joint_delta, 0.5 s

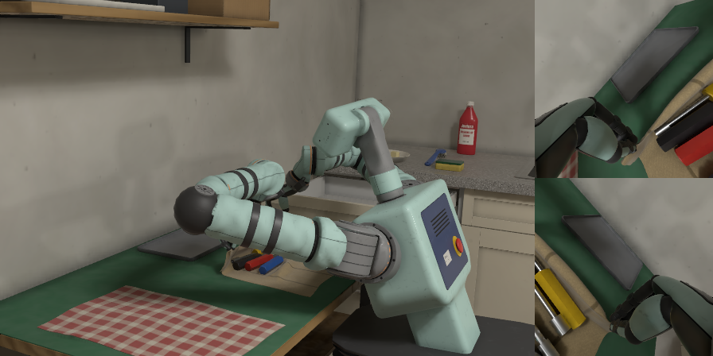R joints 114 75 -64 137 111 -111 124, 499 -142 889, -2 0 -100, 100 -1 -2, 0, tips 12 30 103, 17 37 104, 3 46 103. L joints 118 65 -68 132 112 -113 130, 504 95 889, -2 0 -100, -100 0 2, 0, tips 10 -33 104, 17 -37 104, 2 -39 106. Torso joints 72. Base. Camera -257 1437 1369, 44 -88 -20, -89 -45 3

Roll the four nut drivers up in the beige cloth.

R478501492564546500563500t503514495i498490495m500500500 L485494485562546500566501t504482493i498511495m502507496 B500500500
